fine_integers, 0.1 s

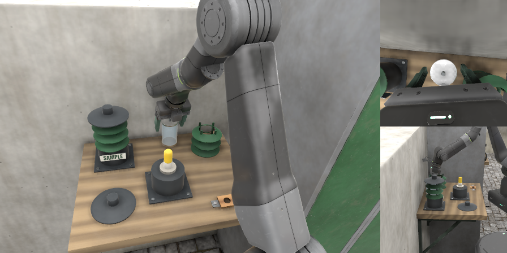R 628 -161 82, 33 -9 -94, -27 -96 0, 84. Camera 19 290 596, 61 -56 -56, -64 -77 6
62761,-16150,8176,30211,-4188,5277,8414

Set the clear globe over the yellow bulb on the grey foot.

62819,-16165,7757,30205,-4185,5302,8414
